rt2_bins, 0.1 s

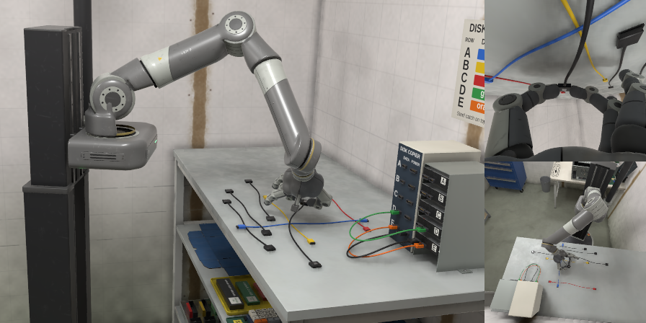R 614 34 47, 12 70 -71, -94 30 13, 16, tips 0 -22 158, 30 103 171, 0 18 160, -30 99 175. Base. Camera 432 -1663 613, 0 97 -26, 100 2 5

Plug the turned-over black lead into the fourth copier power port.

0 141 121 135 126 128 116 253 128 128 128 128 126 129 128 128 128 128 128 128 128 128 128
